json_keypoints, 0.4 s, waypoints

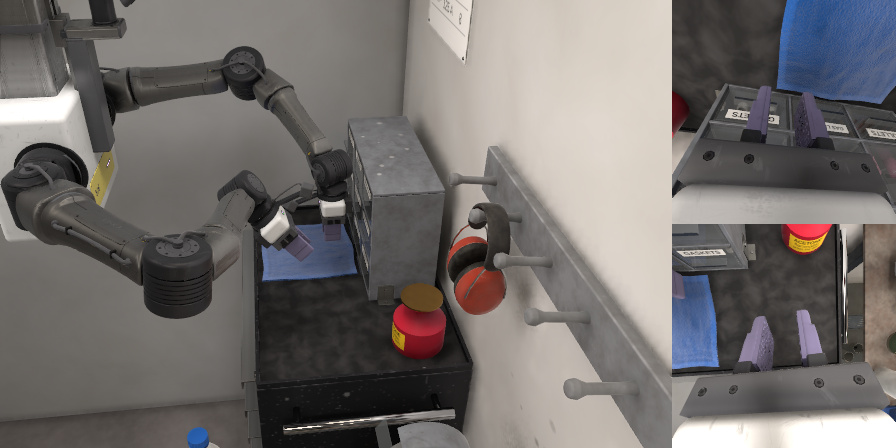R 510 -197 228, 65 -6 -76, 9 -98 15, 28. L 592 -13 139, -1 0 -100, -2 100 0, 28. Base. Camera 456 -1242 983, 10 83 -55, 99 -12 0
{"right": {"points": [431.6, -189.4, 319.1, 507.6, -172.7, 224.6, 511.7, -220.5, 231.9]}, "left": {"points": [592.6, -13.4, 258.7, 591.3, 10.9, 138.7, 592.3, -37.5, 138.7]}, "base": [0.0, 0.0, 0.000]}

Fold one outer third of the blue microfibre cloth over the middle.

{"right": {"points": [415.3, -117.3, 273.7, 472.9, -97.6, 167.5, 476.5, -145.8, 171.6]}, "left": {"points": [591.7, -11.3, 191.5, 591.4, 12.7, 71.4, 592.4, -35.7, 71.5]}, "base": [0.2, 0.0, 0.000]}
